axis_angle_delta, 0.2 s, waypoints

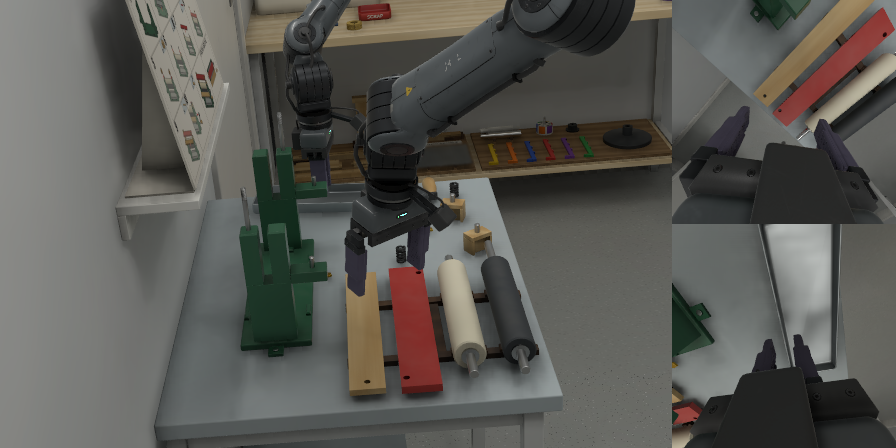R 283 -271 823, 0 0 -100, -14 -99 0, 28. L 178 307 943, 10 -14 -98, -82 -58 0, 94. Base. Camera 195 1562 1648, 3 -89 -45, -100 1 -9

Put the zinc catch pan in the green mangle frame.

right position: 0.9 0.0 -1.0; rotation: 0.71 0.00 0.71 0.7
left position: 0.0 0.0 0.0
base: 0.0 0.0 0.0
